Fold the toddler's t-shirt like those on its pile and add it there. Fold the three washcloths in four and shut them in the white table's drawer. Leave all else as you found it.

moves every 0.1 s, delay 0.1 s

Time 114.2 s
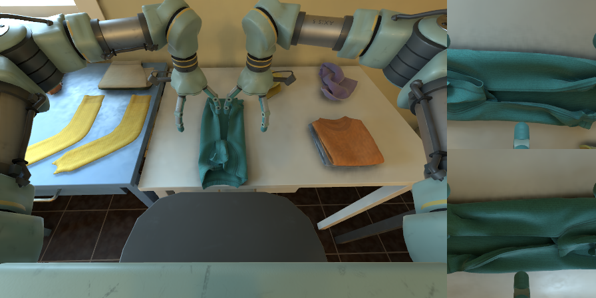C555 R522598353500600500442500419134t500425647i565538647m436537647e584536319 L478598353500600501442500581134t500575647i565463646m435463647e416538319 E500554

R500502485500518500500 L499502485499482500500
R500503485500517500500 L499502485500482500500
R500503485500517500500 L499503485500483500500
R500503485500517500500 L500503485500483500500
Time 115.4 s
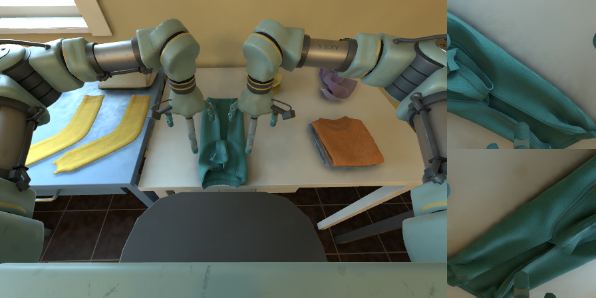C555 R522603339500600500405500469134t500425647i565538647m436537647e589544318 L477603338500600500405500531134t500575647i565463646m435463647e411546318 E500554

R497515483500517500500 L502515483500482500500
R497516485500517500500 L502516485500483500500
R498516488500516500500 L502516488500484500500
R498514492500514500500 L501514492500486500500
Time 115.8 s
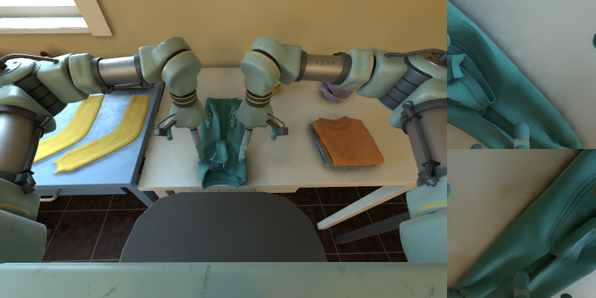C555 R524605333500600500401500488134t500425647i565538647m436537647e593546319 L481605332500600500400500509134t500575647i565463646m435463647e413549316 E500554

R499513495500509500500 L501513496
R500511497 L500511498
R500511498 L500510499500499500500
R500510499 L500510499
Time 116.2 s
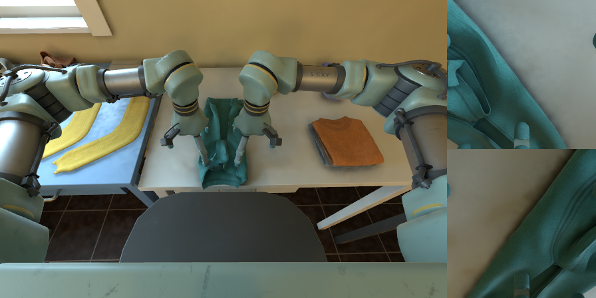C555 R524610332500600500400500498134t500425647i565538647m436537647e593551319 L481610331500600500400500499134t500575647i565463646m435463647e413554316 E500554

R500509499 L500509499
R500507499 L500508499
R500505499 L500505499
R500504500 L500504499
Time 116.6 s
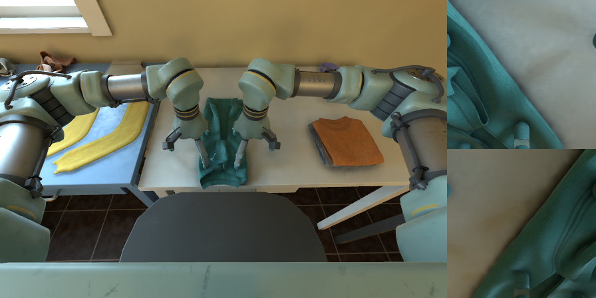C555 R524613332500600500400500498134t500425647i565538647m436537647e593553319 L481613331500600500400500499134t500575647i565463646m435463647e413556316 E500554

hold
hold
R500499499
Rm499500500
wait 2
R501499499i499500500 L499499499
Rm499501500 L498499498500501500500
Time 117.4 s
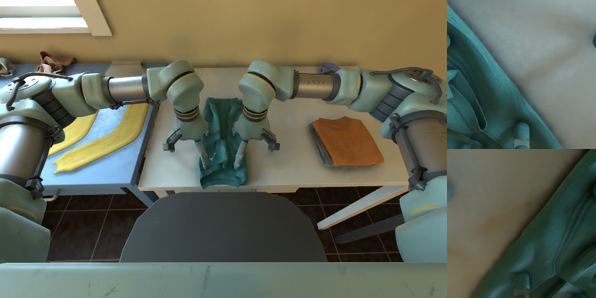C555 R524614332500600500400500498134t500425647i565538647m435537647e593554319 L481614331500600500400500499134t500575647i565463646m435463647e413557316 E500554

R502499498500499500500 L497499498
R503499498 L495499498500502500500
R504499498500498500500i500499500 L494499498500503500500
R505499498500498500500 L493499498500503500500
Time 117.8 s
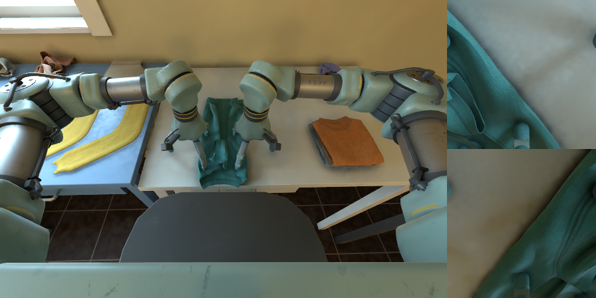C555 R524614332500600500400500497135t500425647i564538647m434538647e593554318 L480614331500600500400500500134t500575647i565463646m435463647e412557315 E500554

R505499497500497500500m501499500 L493499497500503500500
R505499497 L493499497500503500500
R504499497500498500500 L495499497
R503499497500498500500 L497499497500502500500
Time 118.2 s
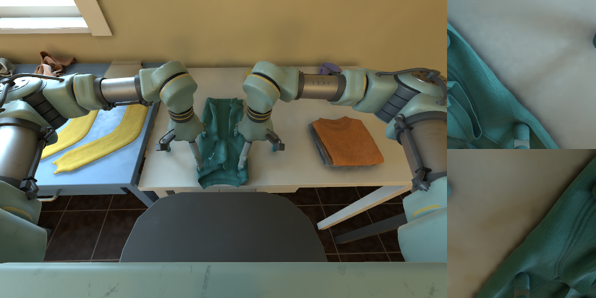C555 R526614331500600500400500494134t500425647i565537647m435538646e595554318 L478614330500600500400500504134t500575647i565462646m435463647e410556314 E500554

R501499496 L498499496
R501499495m501499500 L499499495
R500499494i501500500 L499499494m501500500
R500499493 L499499493
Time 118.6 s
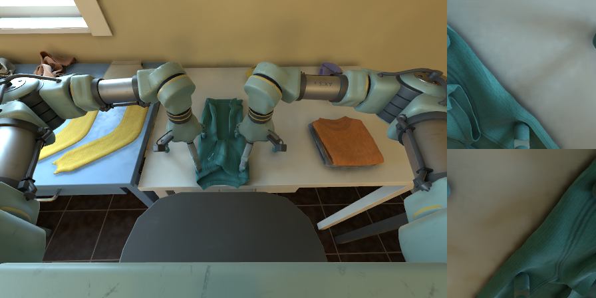C555 R527614330500600500400500493134t500425647i564537647m435538646e596554317 L477614329500600500400500505134t500575647i565462646m435462647e409556314 E500554

R500499492 L499499492
R501499491 L499499492
R501499491 L500499491m501500500
R501499491 L500499491
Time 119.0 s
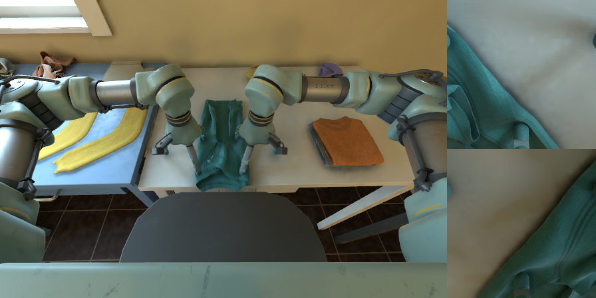C555 R527614328500600500400500493134t500425647i565538646m435537646e596554317 L477614327500600500400500505134t500575647i565462646m435462647e408557313 E500554

R500499492 L500499492m501501500
R500499493 L500499493i500500501
R500499494 L500499494
Rm500499501 L500499495
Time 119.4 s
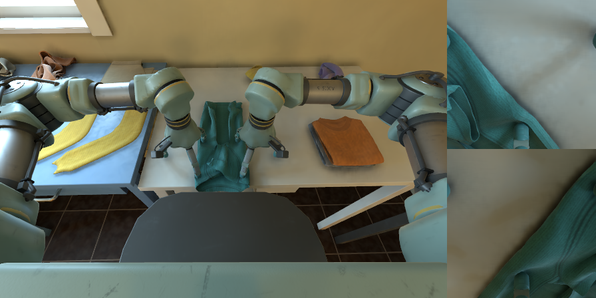C555 R527614325500600500400500493134t500425647i565538646m435537646e596554317 L477614325500600500400500505134t500575647i565462647m435462646e408557313 E500554

R500499497
Ri500499501 Li500501500
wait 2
R500496499500499500500t500508500i493496500m507496500 L500496499500501500500t500492499i495504499m508505500
R500493499500498500500t500512500i491495499m510495499 L500492499500502500500t500488499i491505499m511506500
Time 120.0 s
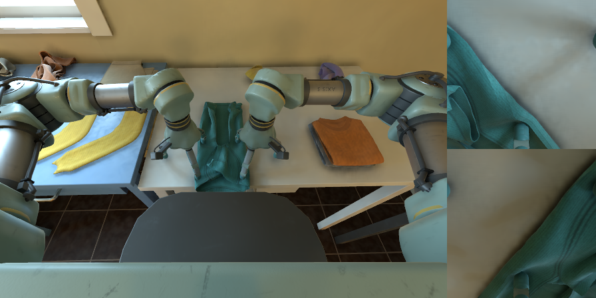C555 R527614325500600500400500493135t500425647i565537647m435537647e597554317 L477614324500600500400500505134t500575647i565462647m435462646e408557313 E500554

R500486500500496500500t500511500i491495499m509495499 L500486500500504500500t500489500i491505500m511506500
R500481500500495500500t500507500i491495500m510495500 L500481500500505500500t500493500i490506500m511506500
R500476501500494500500t500504500i490494500m511494500 L500477501501506500500t500496500i489506500m511507500
R500476501500492500500t500504500i489494500m511494500 L500475502501507500500t500496500i490506500m511507500
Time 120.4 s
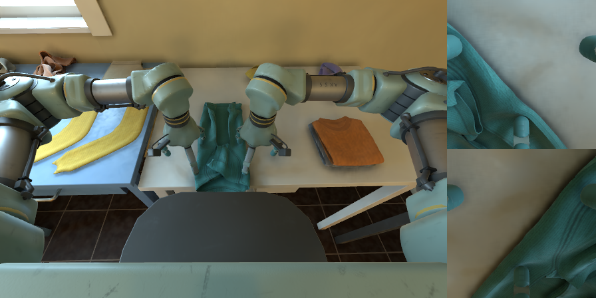C555 R527611325500600500401500489111t500437647i555532647m445531646e597552317 L477611324500600500400500509109t500563647i555468647m447469646e408555313 E500554

R500479503500489500500t500505500i490494500m510494500 L500479502500510500500t500494500i490506500m511506500
R500485504500487500500t500507500i490494500m510494500 L500484504500512500500t500492500i490506500m511506500
R500489507500484500500t500508500i490494500m510494500 L501489506500515500500t500491500i490506500m510506500
R500491509500482500500t500509500i490494500m510494500 L502491510500517500500t500491500i490506500m510506500
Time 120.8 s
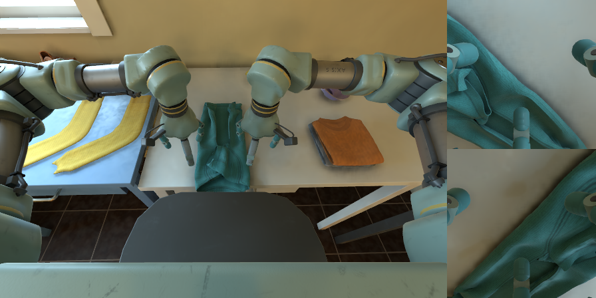C555 R527604326500600500403500478088t500443647i543525647m458524647e596546317 L477604325500600500402500519085t500556647i542476647m460477646e408549314 E500554

R499492513501481500500t500509500i489494500m510494500 L502492513500519500500t500492500i490506500m510506500
R498492515501481500500t500511500i489494500m510494500 L503493516500519500500t500488500i489506500m510506500
R498493518501481500500t500512500i489494500m510494500 L503493518500519500500t500488500i489506500m508505500
R498493520500481500500t500512500i495497500m504498500 L504493520500519500500t500488500i495503500m504502500
